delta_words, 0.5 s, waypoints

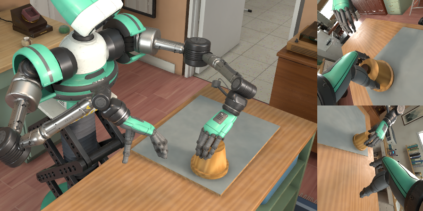R -20 837 996, 11 94 -33, 96 -1 29, 93, tips 15 -8 124, 21 98 127, 4 102 125, -12 102 122, -27 100 104. L 195 906 1128, 0 100 0, 78 0 63, 84, tips 16 2 126, 21 -96 127, 5 -97 125, -12 -95 122, -27 -95 107. Base. Camera 1877, 2 55 83, 100 -3 0

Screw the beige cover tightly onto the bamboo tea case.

R right 1 down 1 near 1 tipaway 0 open 1t500500500i500504499m500500500r500500500l500501500 L right 3 down 4 near 1 tipnear 1 cw 11 close 15t497468500i498517501m500514499r500500500l500500500 B500500500
